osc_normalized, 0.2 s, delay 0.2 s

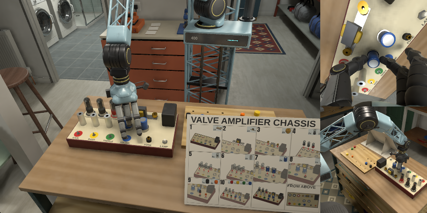R 747 -226 108, 5 2 -100, 82 57 5, 32, tips 0 -29 176, 30 95 176, 0 26 177, -30 95 176. Base. Camera 1363 160 708, -74 -29 -61, -33 94 -5

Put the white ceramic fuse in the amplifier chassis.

[0.000, 0.003, 0.238, 0.000, 0.000, 0.000, 0.37, 0.000, 0.006, 0.000, 0.000, 0.047, -0.035, 0.000, 0.000, 0.000, 0.000, 0.041, -0.028, 0.000, 0.000, 0.000]
